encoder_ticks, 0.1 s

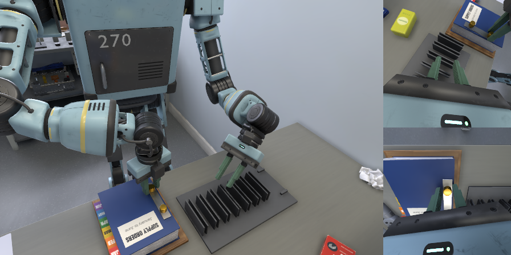R joints 76 18 -94 93 63 -80 -122, 402 -39 815, 0 0 -100, -35 94 -1, 27. L joints 25 14 -6 98 53 -82 125, 476 160 848, 29 -65 -71, -92 -40 0, 30. Torso joints 496. Base. Camera 852 -145 1385, -71 35 -61, 39 92 7
2913,2254,983,3107,2767,1136,657,27,2327,2204,1983,3166,2649,1111,3471,30,496,0,0,2048

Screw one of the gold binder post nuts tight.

2917,2254,978,3107,2770,1139,601,0,2327,2204,1983,3167,2649,1110,3471,30,496,0,0,2048
